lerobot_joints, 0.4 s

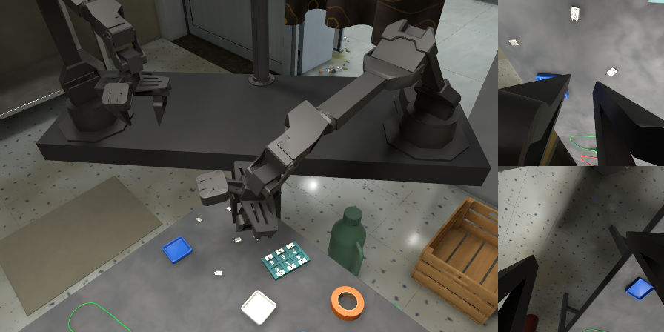R joints 53 -5 109 -1 77 48, 257 -215 190, 1 -1 -100, -9 100 -1, 66. L joints 42 42 57 20 66 -29, 461 26 107, -1 -41 -91, 91 38 -19, 18. Camera 902 136 684, -72 -13 -68, -13 99 -5
{"right_j1.pos": 52.9, "right_j2.pos": -5.4, "right_j3.pos": 108.9, "right_j4.pos": -1.0, "right_j5.pos": 76.6, "right_j6.pos": 47.7, "right_grip.pos": 100, "left_j1.pos": 41.7, "left_j2.pos": 42.1, "left_j3.pos": 57.5, "left_j4.pos": 20.2, "left_j5.pos": 65.8, "left_j6.pos": -29.3, "left_grip.pos": 28}

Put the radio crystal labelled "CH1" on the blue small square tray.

{"right_j1.pos": 52.9, "right_j2.pos": -5.6, "right_j3.pos": 109.3, "right_j4.pos": -0.9, "right_j5.pos": 76.5, "right_j6.pos": 47.7, "right_grip.pos": 100, "left_j1.pos": 40.0, "left_j2.pos": 55.2, "left_j3.pos": 44.9, "left_j4.pos": 27.1, "left_j5.pos": 59.4, "left_j6.pos": -55.0, "left_grip.pos": 28}
